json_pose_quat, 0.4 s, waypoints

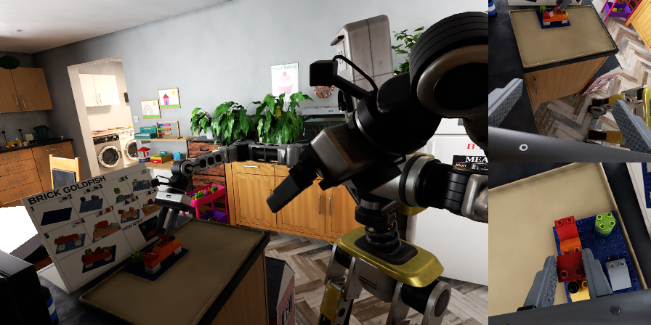R 560 -355 1021, 51 29 -81, 50 -87 -1, 30. L 457 171 1283, 1 -74 -68, -100 -5 3, 110. Base. Camera 703 417 1413, -49 -84 -25, -85 52 -7
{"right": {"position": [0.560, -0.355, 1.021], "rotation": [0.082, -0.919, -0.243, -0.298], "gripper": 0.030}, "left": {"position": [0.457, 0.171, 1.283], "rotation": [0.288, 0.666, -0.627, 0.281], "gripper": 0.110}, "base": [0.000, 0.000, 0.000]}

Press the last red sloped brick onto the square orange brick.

{"right": {"position": [0.563, -0.355, 1.014], "rotation": [0.081, -0.915, -0.261, -0.298], "gripper": 0.000}, "base": [0.001, 0.000, 0.000]}
